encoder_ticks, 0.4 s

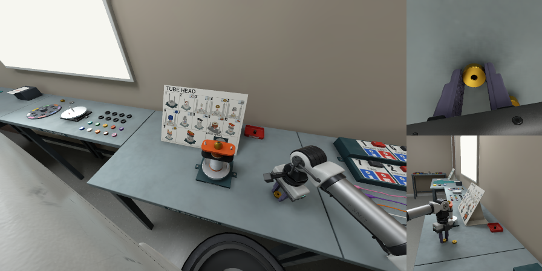R joints 82 91 -89 130 -89 91 -87, 591 -108 15, 0 -1 -100, 71 71 -1, 27. Torso joints 598. Base. Camera 243 39 545, 65 35 -68, 47 -88 0
2981,3081,1039,3529,1039,3082,1059,27,598,0,0,2048

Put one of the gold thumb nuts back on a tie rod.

2967,3103,1087,3534,1087,3103,1002,0,598,0,0,2048
